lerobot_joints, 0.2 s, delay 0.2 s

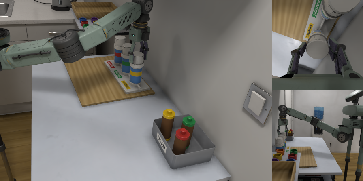R joints 41 107 -77 65 -79 108 -89, 821 -72 168, 0 0 -100, 89 45 0, 68. Torso joints 611. Base. Camera 432 -1060 652, 32 79 -53, 94 -33 8
{"j1.pos": 41.5, "j2.pos": 107.3, "j3.pos": -77.3, "j4.pos": 65.5, "j5.pos": -78.8, "j6.pos": 108.3, "j7.pos": -89.2, "grip.pos": 57, "t1.pos": 611.5, "forward.pos": 0.0, "left.pos": 0.0, "turn_left.pos": 0.0}

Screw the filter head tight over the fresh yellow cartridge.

{"j1.pos": 41.5, "j2.pos": 107.3, "j3.pos": -77.3, "j4.pos": 65.5, "j5.pos": -78.8, "j6.pos": 108.3, "j7.pos": -88.7, "grip.pos": 40, "t1.pos": 611.5, "forward.pos": 0.0, "left.pos": -0.1, "turn_left.pos": 0.0}
